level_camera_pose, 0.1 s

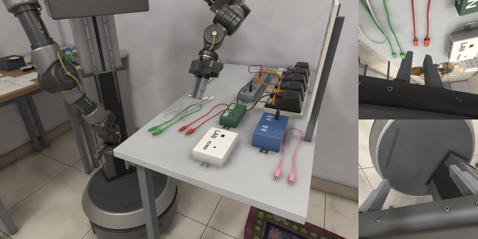R -333 733 912, -5 98 20, -94 -11 32, 110. L 47 335 775, -32 84 -44, 58 -20 -79, 21. Base. Camera 1239, -2 48 87, 100 4 0
R417683478495598520406489532110 L512584444468584456558480421021 B500500500

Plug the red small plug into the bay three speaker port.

L503591435456573447570491429021
